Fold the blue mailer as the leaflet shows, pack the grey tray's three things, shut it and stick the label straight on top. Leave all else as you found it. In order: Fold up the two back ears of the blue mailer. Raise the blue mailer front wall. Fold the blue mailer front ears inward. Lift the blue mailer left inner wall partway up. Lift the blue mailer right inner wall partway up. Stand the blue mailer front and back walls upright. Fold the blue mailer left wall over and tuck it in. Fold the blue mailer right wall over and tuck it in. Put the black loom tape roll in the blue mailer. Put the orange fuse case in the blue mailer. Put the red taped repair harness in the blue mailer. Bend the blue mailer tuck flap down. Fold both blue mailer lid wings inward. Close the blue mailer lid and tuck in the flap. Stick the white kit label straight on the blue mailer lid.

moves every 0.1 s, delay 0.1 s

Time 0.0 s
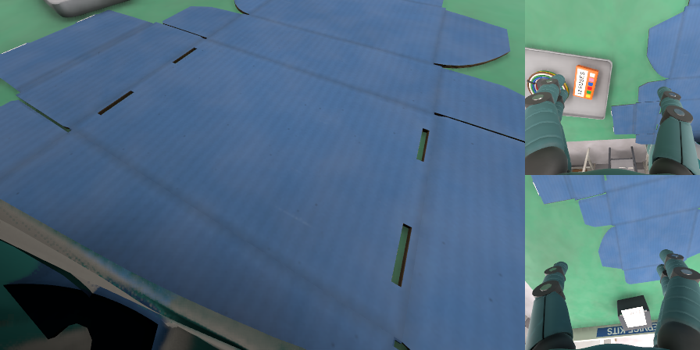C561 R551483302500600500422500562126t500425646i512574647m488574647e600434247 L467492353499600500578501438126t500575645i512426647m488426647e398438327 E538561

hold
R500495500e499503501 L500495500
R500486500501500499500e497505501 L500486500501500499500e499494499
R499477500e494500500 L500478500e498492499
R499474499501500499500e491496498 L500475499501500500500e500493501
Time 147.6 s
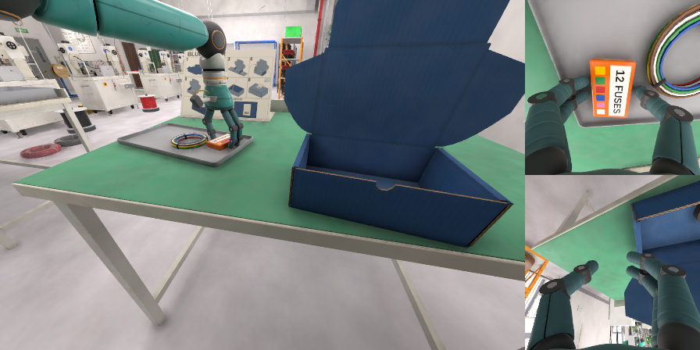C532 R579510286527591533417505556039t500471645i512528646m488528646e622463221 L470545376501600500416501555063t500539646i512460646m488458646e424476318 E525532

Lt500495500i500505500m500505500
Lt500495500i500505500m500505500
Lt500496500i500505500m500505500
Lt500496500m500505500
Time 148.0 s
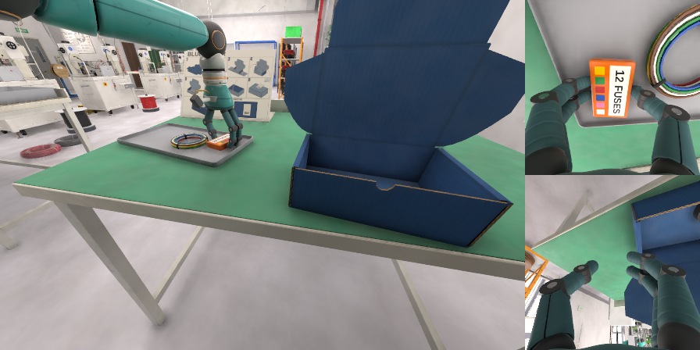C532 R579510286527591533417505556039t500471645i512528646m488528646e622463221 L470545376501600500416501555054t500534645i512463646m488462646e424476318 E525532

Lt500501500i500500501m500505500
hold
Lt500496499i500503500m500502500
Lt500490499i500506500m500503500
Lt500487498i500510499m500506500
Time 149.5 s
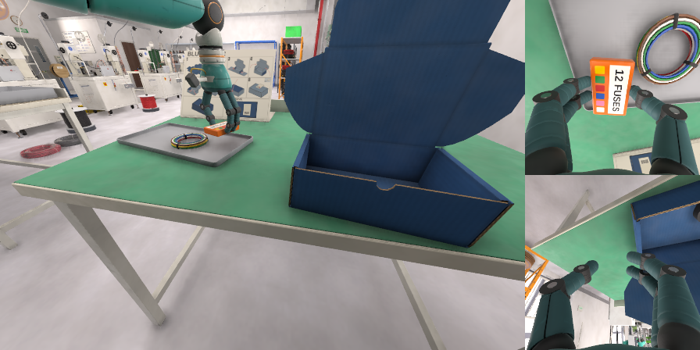C532 R579510286527591533417505556039t500471645i512528646m488528646e622463221 L469531376500600500416500555050t500532646i512464647m488464646e422470319 E525532

L500500500
hold
R502500498 L502498497
R513500488 L511493482500499500500
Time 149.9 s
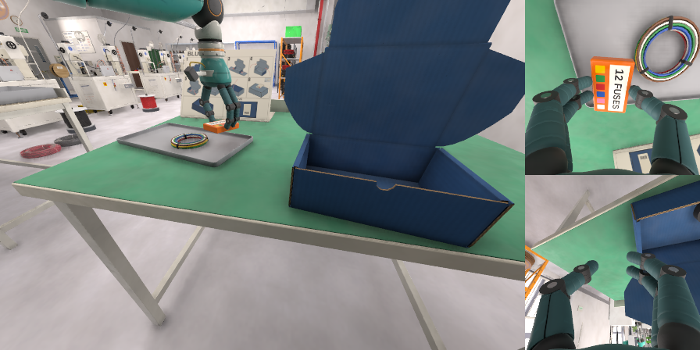C532 R580510286527591533417505556039t500471645i512528646m488528646e622463220 L470531376500600500416500555050t500532646i512464647m488464646e422469319 E525532

R525500477 L521488467500497500500
R531500472 L525485459500497500500
R529500474 L526485458500497499500e494491499
R518500485 L526485459499497499500e499490500
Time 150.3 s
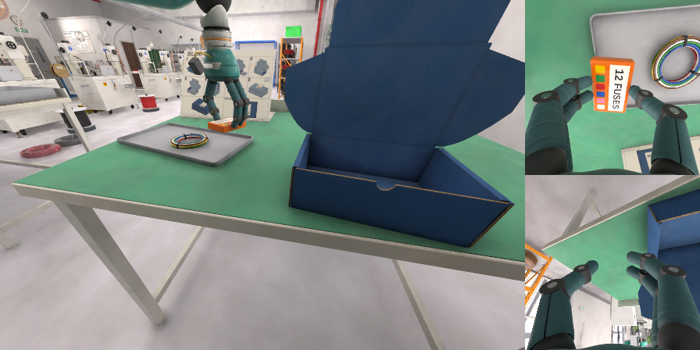C532 R590510276527590533417505556039t500471645i512528646m488528646e627459202 L478525361500600501414499552050t500532646i512464647m488464646e418466318 E525532

L526486460499497500500
L527486461499498500500
L529487461499498499500
L532487462499497499500
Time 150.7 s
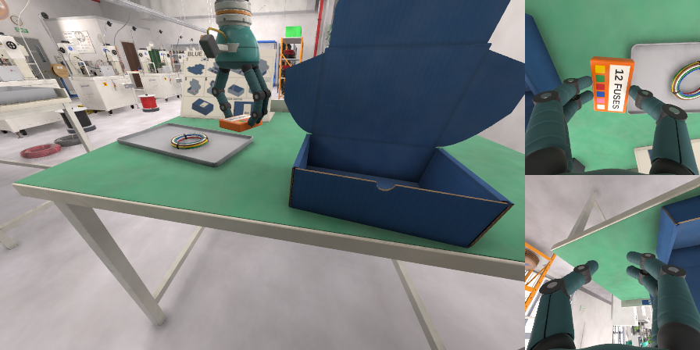C532 R593510274527591533417505556039t500471645i512528646m488528646e628458199 L490519343500600500412500548050t500532646i512464647m488464646e421464319 E525532

L534489464500497500500
L537493467500497500500
L541495470499496500500e536498504
L543497474499496500500e541498503
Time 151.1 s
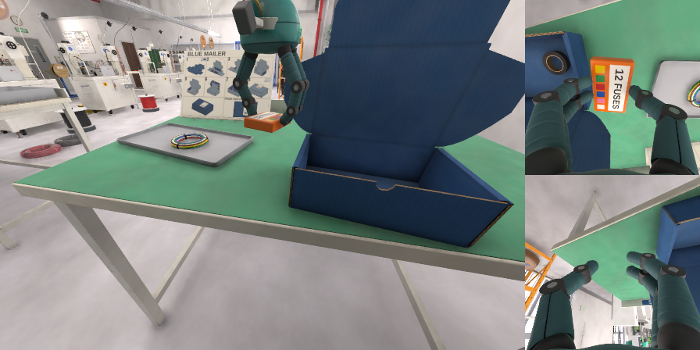C532 R593510274527591533417505556039t500471645i512528646m488528646e627458200 L503516330500600501410500545050t500532646i512464647m488464646e430464320 E525532

L545499478499497500500e543501500
L547503482499497500500e546503497
L548504486500497499500
L548506488500497499500
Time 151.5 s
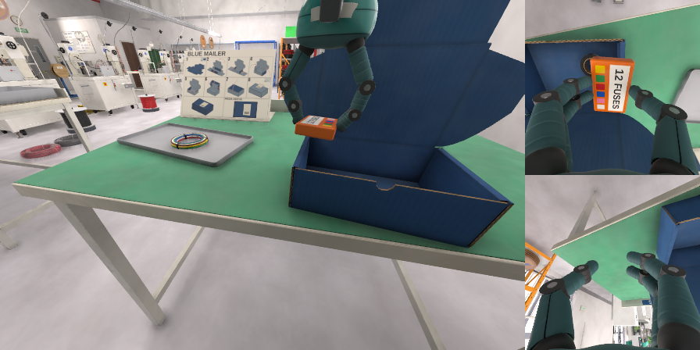C532 R593510274527591533417505556039t500471645i512528646m488528646e627458200 L526516319499600499408500539050t500532646i512464647m488464646e455465319 E525532

L548506489501497500500
L548506489501497500500
L545506490500497499500
L527503494500498499500
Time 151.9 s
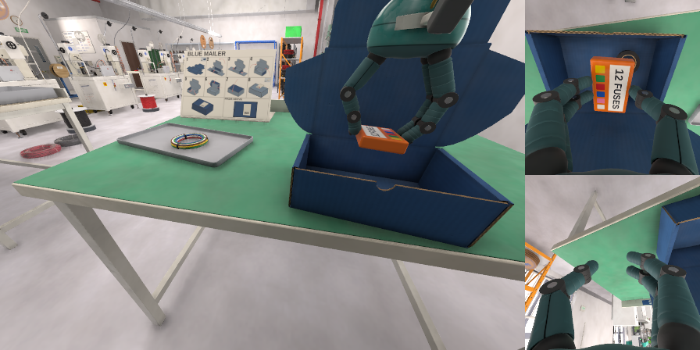C532 R593510274527591532417505556039t500471645i512528646m488528646e627458200 L545518315499600500406499535050t500532646i512464647m488464646e472466314 E525532

L508501498
R499500500
hold
hold
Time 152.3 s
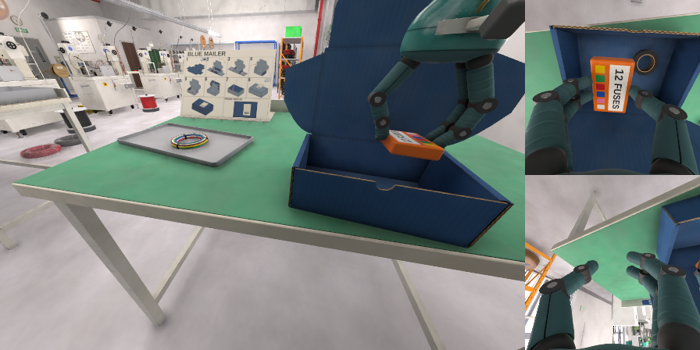C532 R593510274527591533417505556039t500471645i512528646m488528646e628458200 L552519313500600500406500533050t500532646i512464647m488464646e478466311 E525532

hold
L502512504
L503524508
L502529506
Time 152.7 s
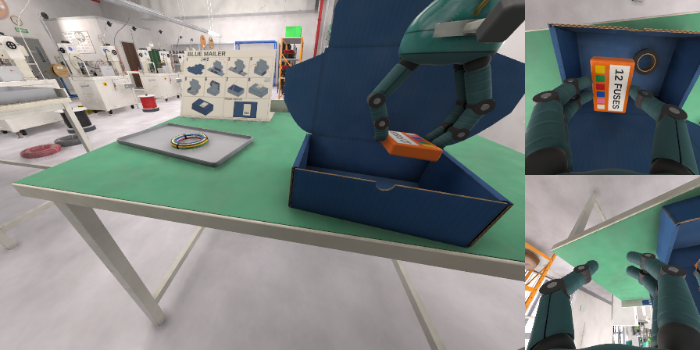C532 R593510274527591533417505556039t500471645i512528646m488528646e628458200 L553523315500600500406500533050t500532646i512464647m488464646e479469311 E525532

L501528503
L500529501e501512498
L500528501
L500525501
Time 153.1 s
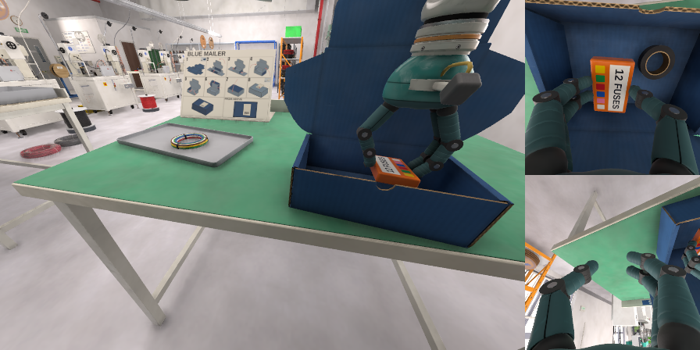C532 R593510274527591533417505556039t500471645i512528646m488528646e627458200 L553535316500600500406500533050t500532646i512464647m488464646e479475310 E525532

L500521500
L501517500
L500513500
L500507500
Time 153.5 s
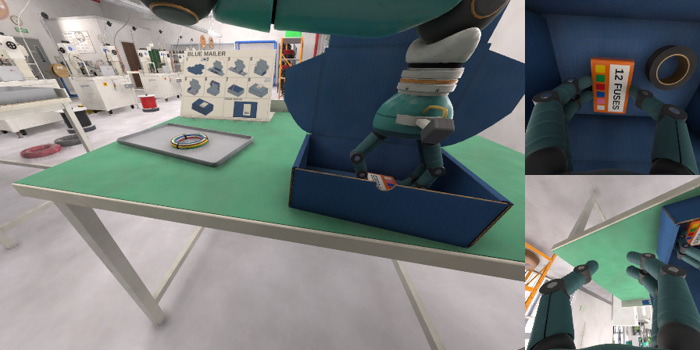C532 R593510274527591533417505556039t500471645i512528646m488528646e627458200 L553544316500600500406500533050t500532646i512465647m488464646e480479309 E525532

hold
hold
hold
Lt500491498i500507499m500506499
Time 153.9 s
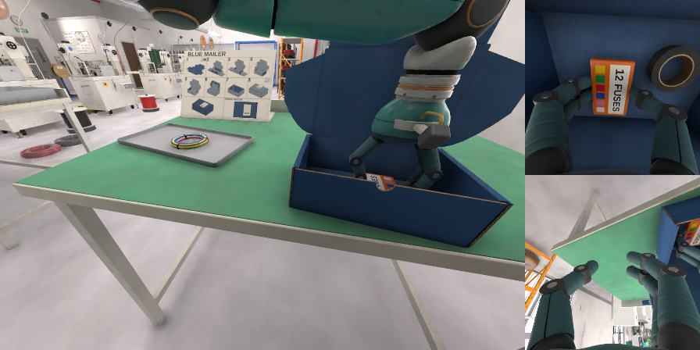C532 R593510274527591532417505556039t500471645i512528646m488528646e628458200 L553544316500600500406500533050t500532646i512465647m488464646e480479309 E525532

Lt500497500i500502500m500502500
Lt500501500i500499500m500499500
Lt500502500i500498500m500498500
Lt500503500i500497500m500497500
Lt500504500i500496500m500496500
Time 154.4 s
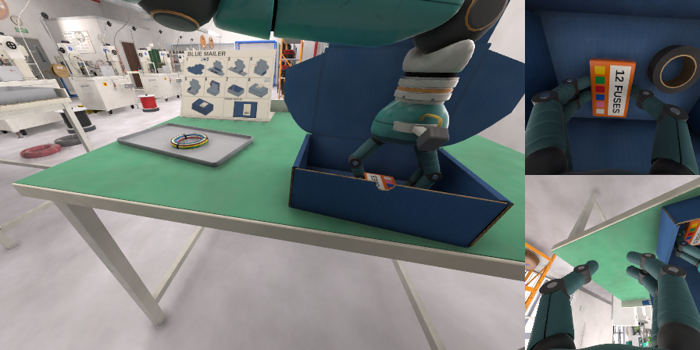C532 R593510274527591532417505556039t500471645i512528646m488528646e627458200 L553545316500600500406500533054t500534646i512463647m488463646e480479309 E525532

Lt500511500i500493500m500494500
Lt500511499m500497500
Lt500506500
Lt500501500
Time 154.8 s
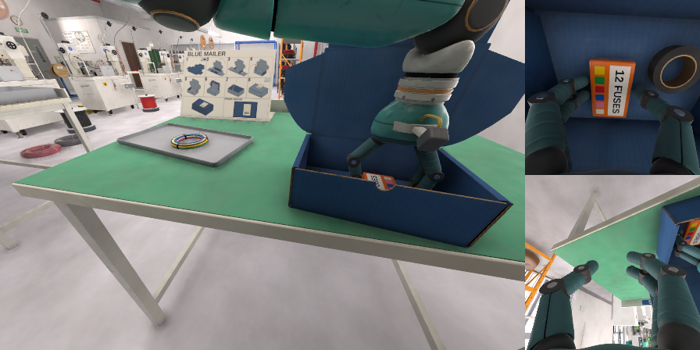C532 R593510274527591533417505556039t500471645i512528646m488528646e627458200 L553545316500600500406500533070t500544645i512457647m488458646e480479309 E525532

Lt500499500
Lt500499500i500501500
L500498500i500502500
L500486500
L500472500
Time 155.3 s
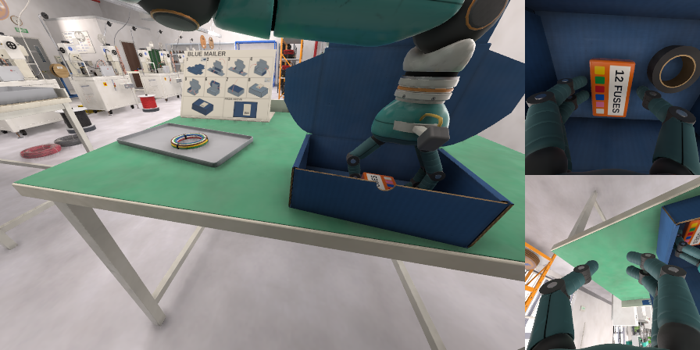C532 R593510274527591532417505556039t500471645i512528646m488528646e627458200 L553543316500600500406500533069t500544645i512457647m488458646e480478309 E525532

L500466500
L499465499
L498459495e498475504
L497456492
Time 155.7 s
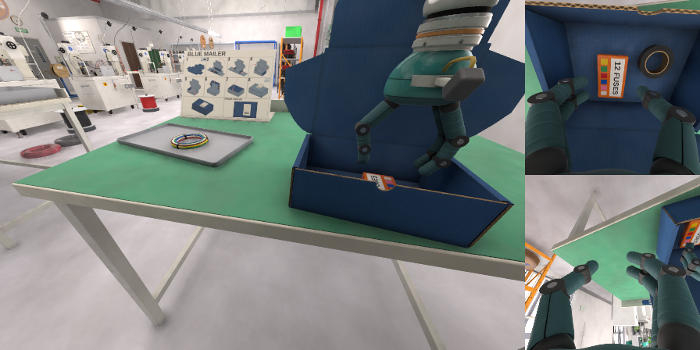C532 R593510274527591533417505556039t500471645i512528646m488528646e627458200 L553526315500600500406500533069t500544645i512458647m488458646e479469311 E525532

L498472493
L499492497
hold
hold
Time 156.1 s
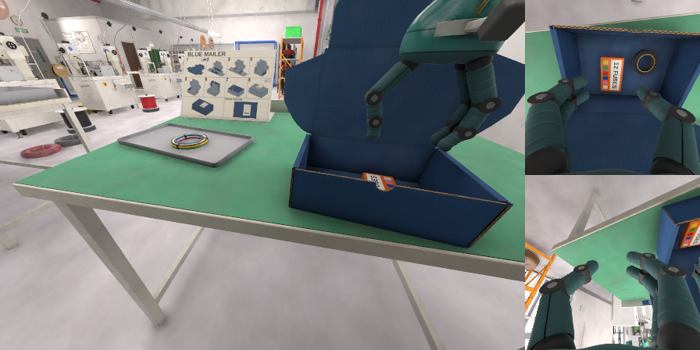C532 R593510274527591532417505556039t500471645i512528646m488528646e627458200 L552519313500600500406500533069t500544645i512458647m488458646e478465311 E525532

L477500505t500504500i500496500m500495500
L455501509t500512500i500488500m500487500
L446502511t500517500i500480500m500480500
L447501511t500525500i500478500m500478500
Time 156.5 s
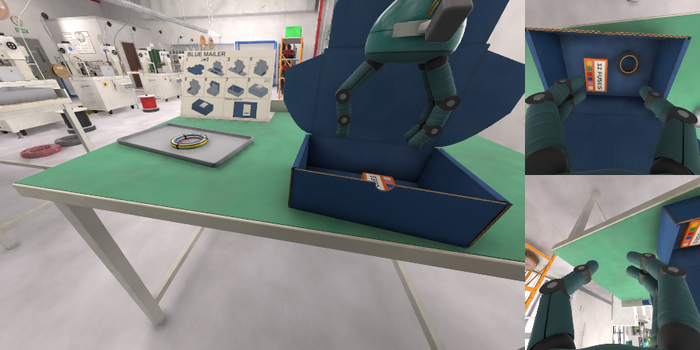C532 R593510274527591533417505556039t500471645i512528646m488528646e628458199 L536519316500600500406500533091t500554646i512446647m488446647e463467317 E525532

L448501511t500516500m500485500e448498511
L448501511t500509500i500489499m500489499
L448501513t500506500m500495500
L448501516t500503500i500497500
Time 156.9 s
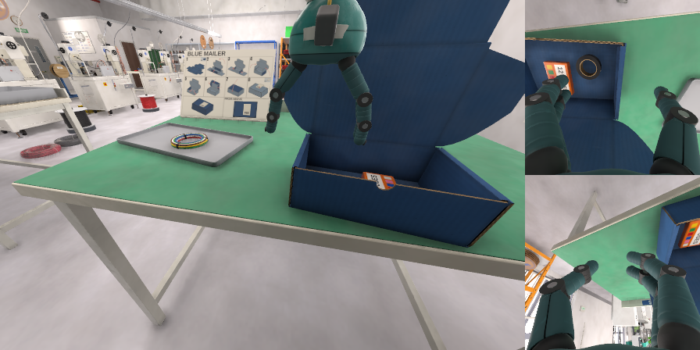C532 R593510274527591533417505556039t500471645i512528646m488528646e627458200 L513519321501600500406500533126t500572646i512429646m488428646e439466321 E525532

L449502518
L451502522
L453501526
L454501528
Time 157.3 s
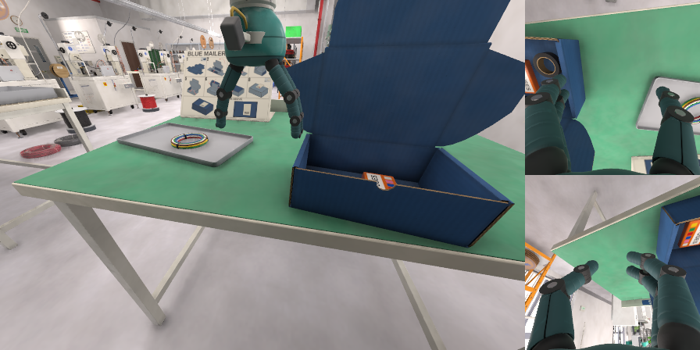C532 R593510274527591533417505556039t500471645i512528646m488528646e628458200 L491520331500600500406501533126t500573646i512428647m488428647e418465318 E525532

L456501531e468491489
L458502534
L461502537
L462501538501500501500
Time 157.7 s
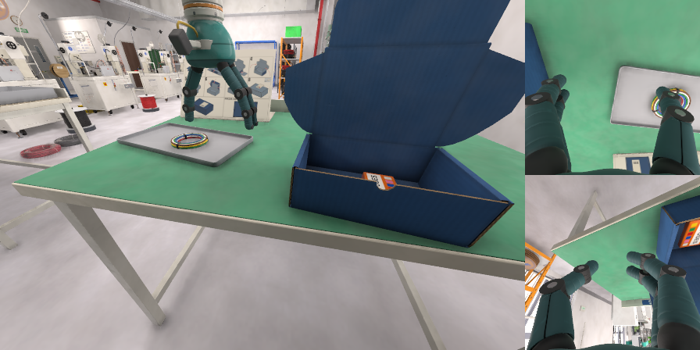C532 R593510274527591533417505556039t500471645i512528646m488528646e628458200 L473521346501600499406501533126t500573646i512428647m488428647e406462313 E525532

L463501540
L465501541
L465502541500500501500
L465502540
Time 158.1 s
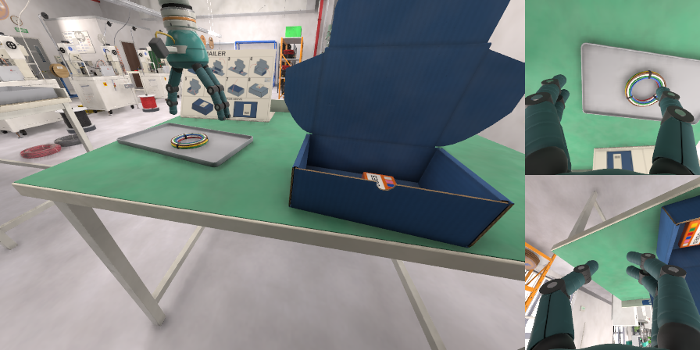C532 R593510274527591533417505556039t500471645i512528646m488528646e628458200 L456521364500600499406501533126t500573646i512428647m488428647e403463312 E525532

L466502540
L468501538
L480501523
L494500508
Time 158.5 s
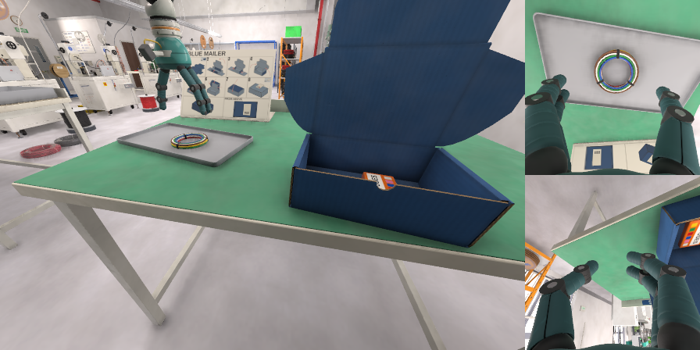C532 R593510274527591532417505556039t500471645i512528646m488528646e628458200 L444521378501600499406501533126t500573646i512428647m488428647e407464314 E525532

Le501496500
hold
hold
L499516499
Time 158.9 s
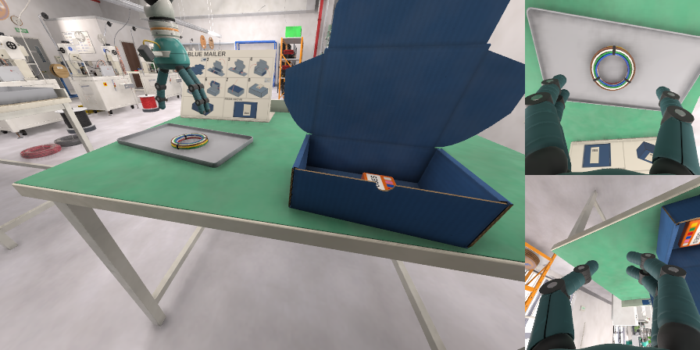C532 R593510274527591533417505556039t500471645i512528646m488528646e627458200 L444521379500600500406500533126t500573646i512428647m488428647e407463314 E525532

L498529499
R500500500 L498533500
L498530500
L499528499
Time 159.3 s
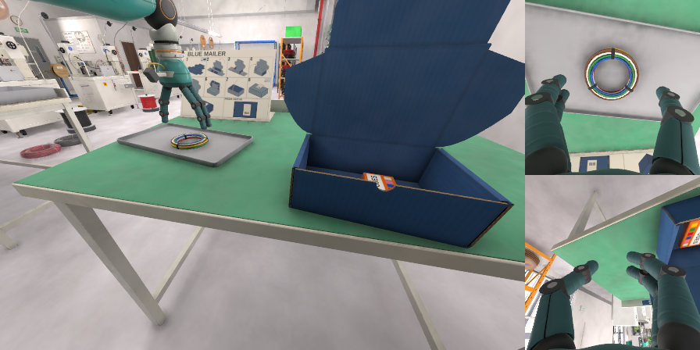C532 R593510273527591532417505556039t500471645i512528646m488528646e627458200 L443533379500600500406500533126t500573646i512428647m488428647e407468314 E525532

L500525500
L499523500
L499522499
L500513500
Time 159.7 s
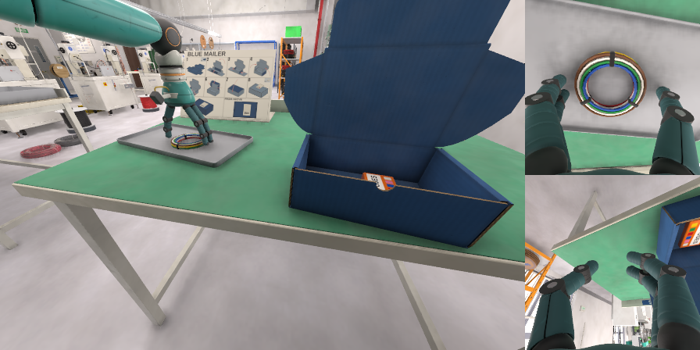C532 R593510273527591533417505556039t500471645i512528646m488528646e627458200 L443545378500600500406500533126t500573646i512428647m488428647e409475314 E525532

L500504500
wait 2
L500502500
L500500500t500496500i500504500m500504500
Lt500495500i500505500m500505500
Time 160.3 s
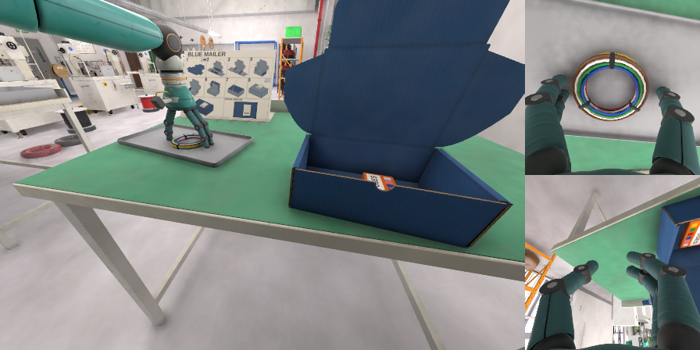C532 R593510273527591532417505556039t500471645i512528646m488528646e627458200 L443545379501600500406501533126t500573646i512428647m488428647e409475314 E525532

L500500500i500505500m500505500
Lt500496500i500506500m500506500
Lt500496500i500506500m500506500
Li500506500m500506500
Lt500497500i500506500m500506500
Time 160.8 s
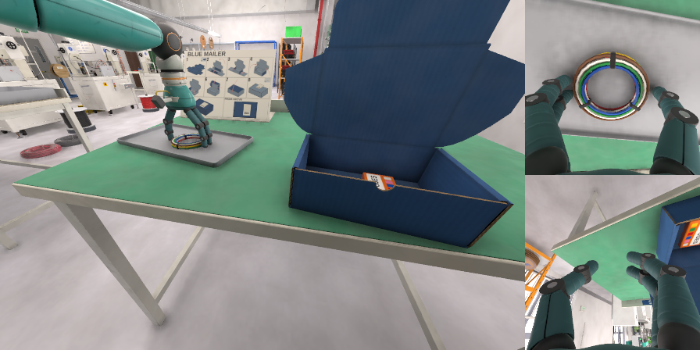C532 R593510273527591533417505556039t500471645i512528646m488528646e627458200 L443545379501600500406501533113t500566646i512436646m488436646e409475314 E525532

Lt500497500i500507501m500506501
Lt500497500i500507501m500507501
Lt500497500i500507501
Lt500497500m500506500
Lt500496500i500506500m500505500
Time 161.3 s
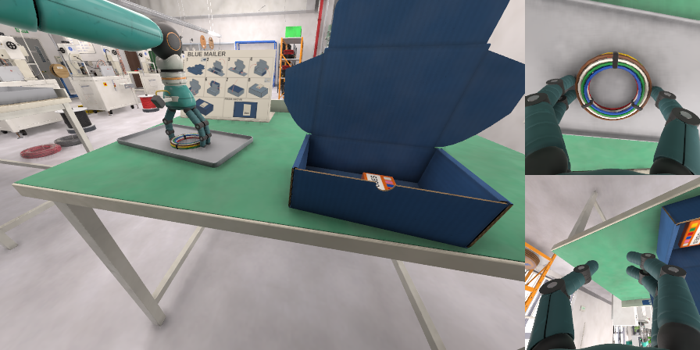C532 R593510273527591533417505556039t500471645i512528646m488528646e627458200 L443545378501600500406501533103t500562645i512442646m488442646e408475314 E525532

Lt500501500m500500501
Li500506500m500499500
Lt500498500i500502500m500502500
Lt500490501i500504501m500507501
Lt500483501i500509501m500512501
